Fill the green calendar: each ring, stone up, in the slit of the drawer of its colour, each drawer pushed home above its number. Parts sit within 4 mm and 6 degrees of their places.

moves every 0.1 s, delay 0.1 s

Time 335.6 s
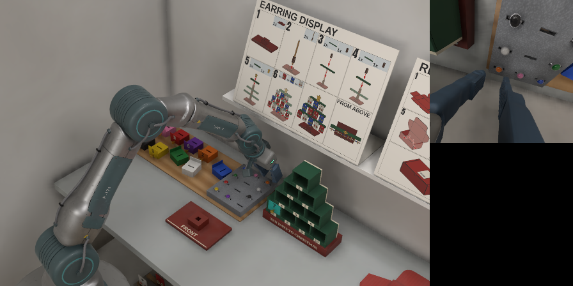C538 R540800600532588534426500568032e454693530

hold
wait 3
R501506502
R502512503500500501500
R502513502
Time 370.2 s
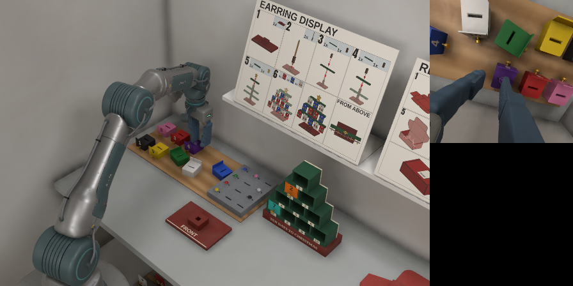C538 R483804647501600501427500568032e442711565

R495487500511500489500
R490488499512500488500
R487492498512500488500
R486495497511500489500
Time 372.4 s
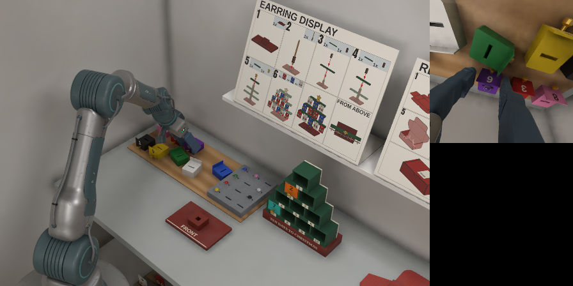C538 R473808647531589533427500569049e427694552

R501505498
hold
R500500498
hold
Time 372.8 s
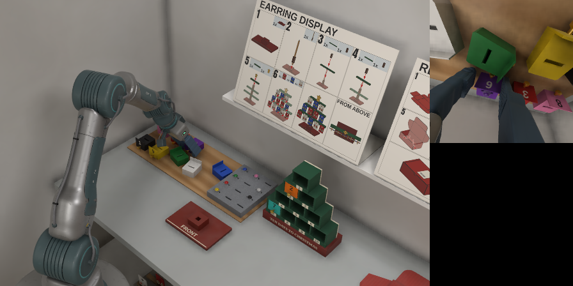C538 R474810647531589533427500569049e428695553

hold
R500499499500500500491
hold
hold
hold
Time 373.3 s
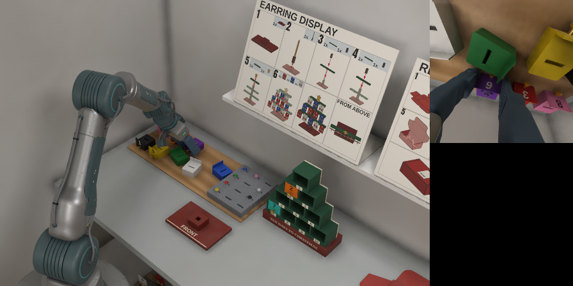C538 R474810647531589533427500569043e428695553

R500496499
R500484499501500500497
R500470498
R504458489
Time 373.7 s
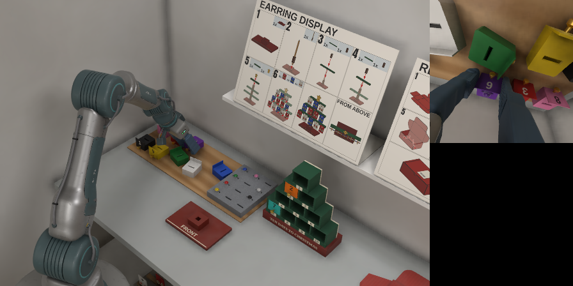C538 R474805647531589533427500569043e427693551

R509456479
R517468464
R522484452
R525494446
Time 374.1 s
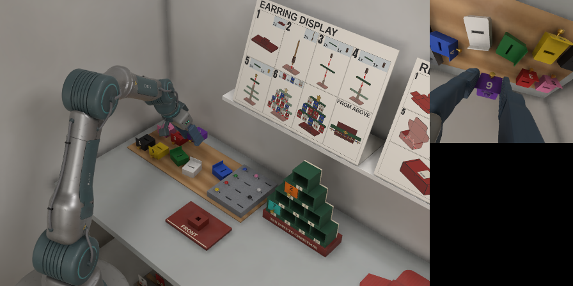C538 R478792636531589534427500568043e426687541

R524495444
R524495444
R524495445
R525495445
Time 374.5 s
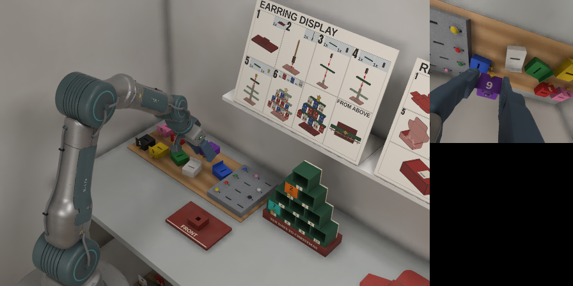C538 R490791612531589534427499568043e426680524

R525495445
R526495445
R526496446
R528496447
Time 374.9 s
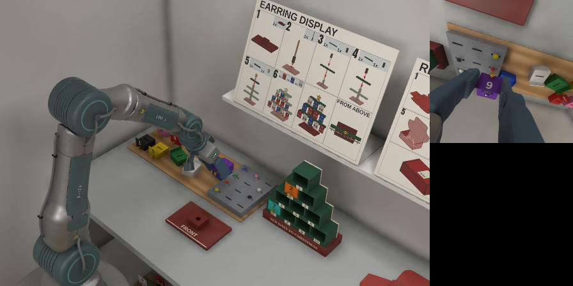C538 R499789592531589534427499568043e425678515

R530497448
R532497449
R533498450
R534497451
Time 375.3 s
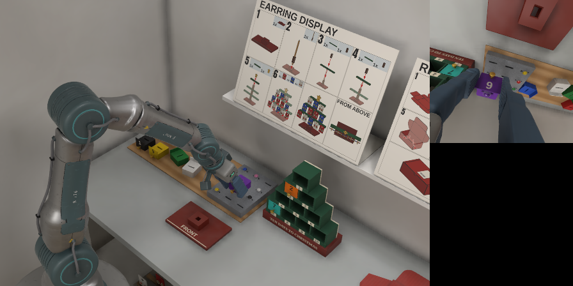C538 R512788571531589534427499568043e426677508

R534498451
R534498450
R534498450
R534497451
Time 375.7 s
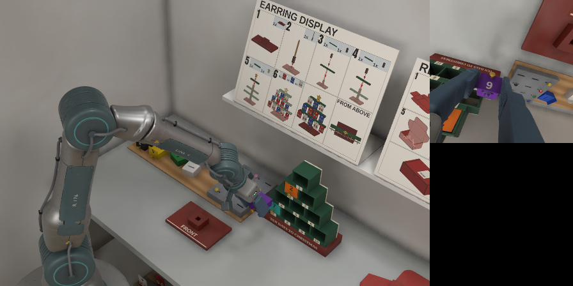C538 R526788551531589534427499568043e431678504

R533498452
R533498455
R532498461
R530498477
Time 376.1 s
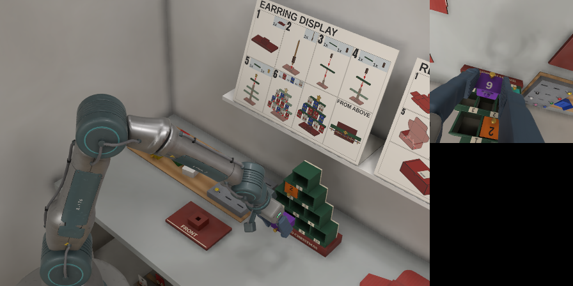C538 R540787532531589534427499568043e439680500

R527499492
R520499504
R513498507
hold
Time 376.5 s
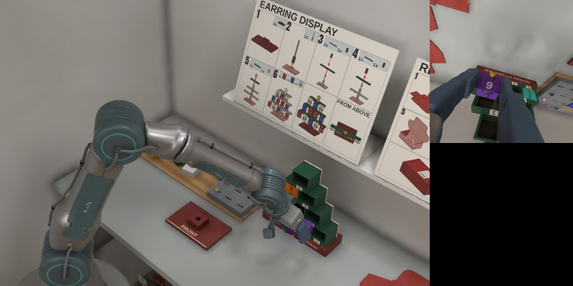C538 R551788530531589533427500568043e448683499

hold
R499499500
hold
hold
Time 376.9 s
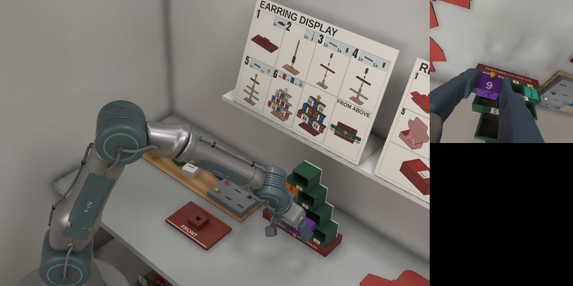C538 R552787530531589533427500569043e449683499

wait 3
R497498501
hold
R497498501
hold
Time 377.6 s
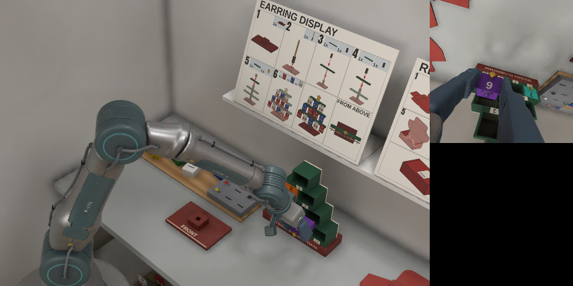C538 R551787531531589533427500569043e448683500

hold
R499499500
R500499502
R503499505
R506499508499500501500
R508499510
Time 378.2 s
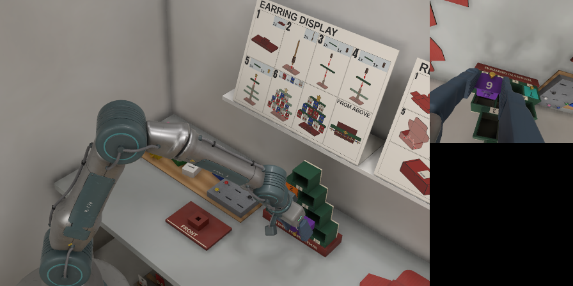C538 R552787532531589533427500569043e449684500

R510499511
R511500512
R511500512
R509499512
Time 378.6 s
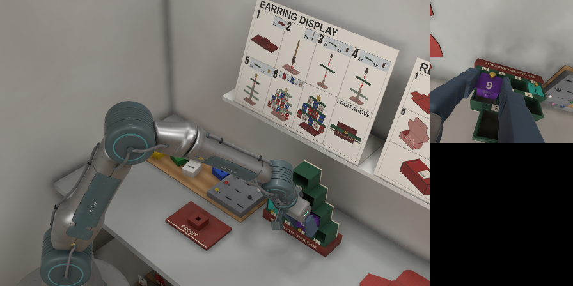C538 R556788536530590532427500569043e453686502

R506499508
hold
R500499502
hold
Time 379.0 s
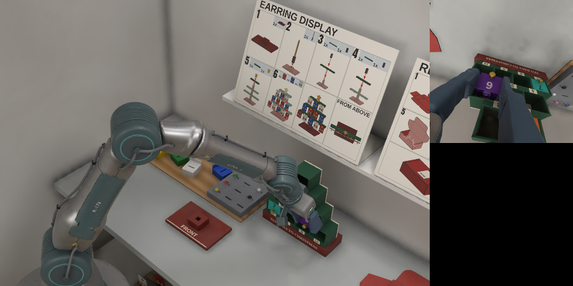C538 R559788539530590532427500569043e456687503

hold
R499499501500499500507
hold
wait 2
R496499498501500499500
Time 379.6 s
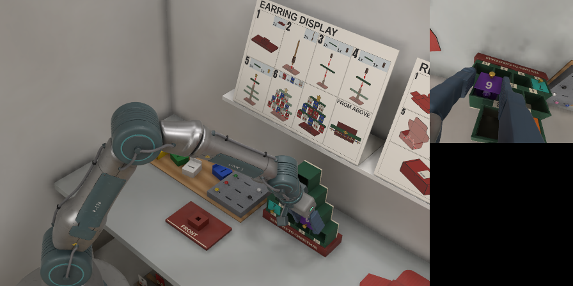C538 R559788539530590532427500568050e456687504

R490499493
R485498487502501498500
R483498481
R489500477
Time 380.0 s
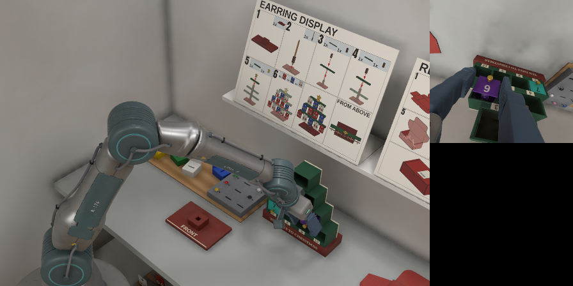C538 R555788536532589533427500569050e451685501

R503502478
R513503486
R516501498
R513499508
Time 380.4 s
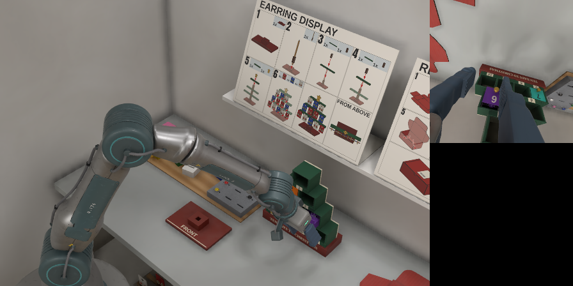C538 R556789529532589534428500569050e453686499

R510498511
R509499510
R507499508
R505499507
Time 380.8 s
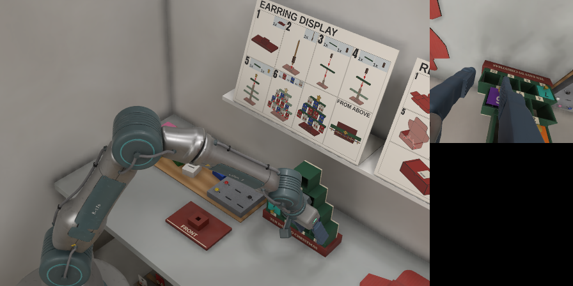C538 R562789532531589533427500569050e458688501

hold
hold
hold
R490497492500500500482
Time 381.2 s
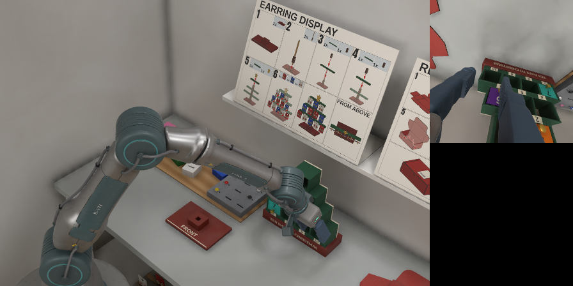C538 R562790533531589533427500569050e458688501

R479496485499500500500
R464495492498500501500
R456496509498500502500
R456499528498500503500
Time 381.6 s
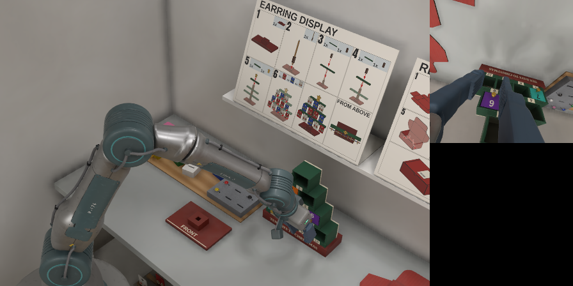C538 R553789530531590532427500569032e452685500

R460501539498499502500
R463501545498499502500
R463500545498500502500
R464501546498500502500
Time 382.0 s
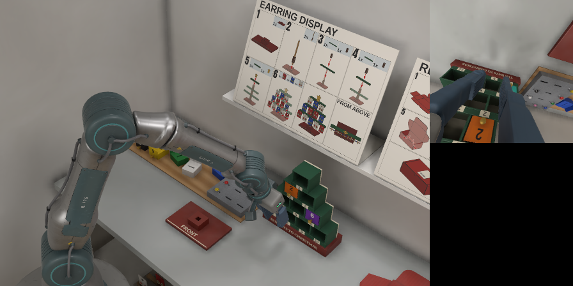C538 R537789546528591530427500569032e442681504

R466501547498499502500
R470503549499499503500
R475504551499500503500
R480505553499500502500
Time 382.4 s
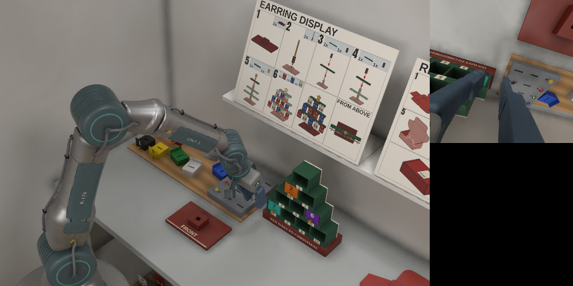C538 R524791565526593527427500569032e436680509

R483505555499499502500
R485506555499499502500
R487506554499500502500
R489506551499500502500
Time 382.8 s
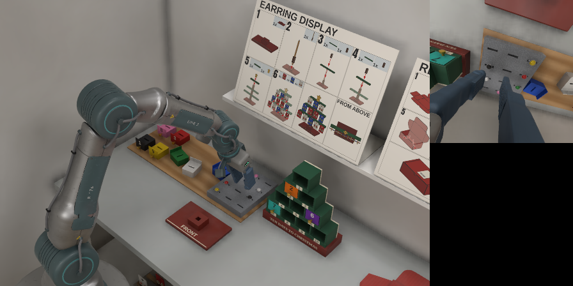C538 R517794588523594524427500568032e439683519

R491507546
R495509537500499501500
R499511528
R503510517500500500500
